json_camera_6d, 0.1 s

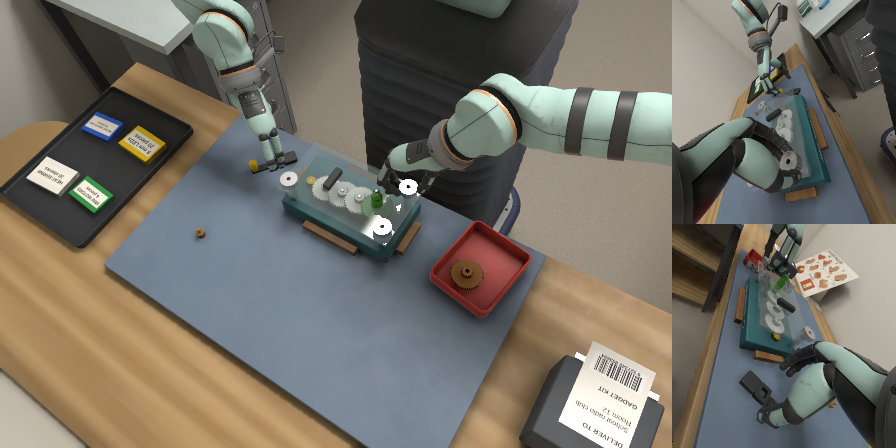R -108 -128 871, 10 49 86, 31 81 -50, 55, tips 12 6 105, 18 73 106, 3 73 105. L 109 -56 758, 11 50 86, 98 9 -18, 21, tips 11 -24 104, 17 -57 105, 3 -57 105. Base. Camera 1558, -10 -49 -86
{"right": {"position": [-0.108, -0.128, 0.871], "rotation": [0.944, -0.322, 0.075, 0.315, 0.808, -0.498], "gripper": 0.055, "thumb": [0.012, 0.006, 0.105], "index": [0.018, 0.073, 0.106], "middle": [0.003, 0.073, 0.105]}, "left": {"position": [0.109, -0.056, 0.758], "rotation": [0.172, -0.860, 0.481, 0.979, 0.094, -0.181], "gripper": 0.021, "thumb": [0.011, -0.024, 0.104], "index": [0.017, -0.057, 0.105], "middle": [0.003, -0.057, 0.105]}, "base": [0.000, 0.000, 0.000]}

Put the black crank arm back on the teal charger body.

{"right": {"position": [-0.108, -0.129, 0.871], "rotation": [0.944, -0.322, 0.075, 0.315, 0.808, -0.499], "gripper": 0.055, "thumb": [0.013, 0.006, 0.105], "index": [0.018, 0.074, 0.105], "middle": [0.003, 0.073, 0.105]}, "left": {"position": [0.109, -0.056, 0.758], "rotation": [0.546, -0.753, 0.368, 0.831, 0.432, -0.349], "gripper": 0.006, "thumb": [0.014, -0.036, 0.100], "index": [0.017, -0.046, 0.102], "middle": [0.004, -0.052, 0.103]}, "base": [0.000, 0.000, 0.001]}
